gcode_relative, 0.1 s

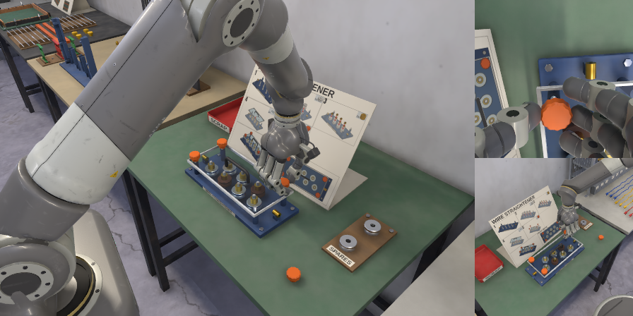R 601 177 100, 0 0 -100, -100 -6 0, 27, tips 0 -24 175, 30 17 176, 0 26 179, -30 17 176. Base. Camera 161 -420 725, 37 71 -60, 87 -48 -4

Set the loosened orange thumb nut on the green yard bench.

G91 G1 X0.9 Y0.3 Z3.6 A0.0 B0.0 C0.0 S12.1
